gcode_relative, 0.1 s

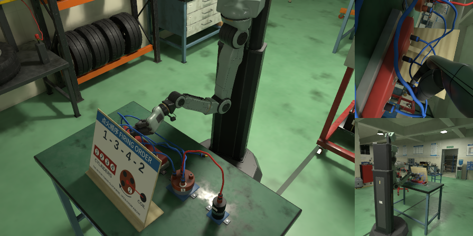R 598 -291 932, 45 -82 -35, 89 45 7, 4, tips 19 38 149, 21 68 151, 8 55 76, -14 52 67. Base. Camera 1470 389 1920, -68 -35 -64, -45 90 -1

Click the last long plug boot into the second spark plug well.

G91 G1 X0.0 Y0.0 Z0.0 A0.0 B0.0 C0.0 S0.0
M100 (thumb) -0.1 0.9 -0.6
M100 (index) 0.4 -1.0 -0.5
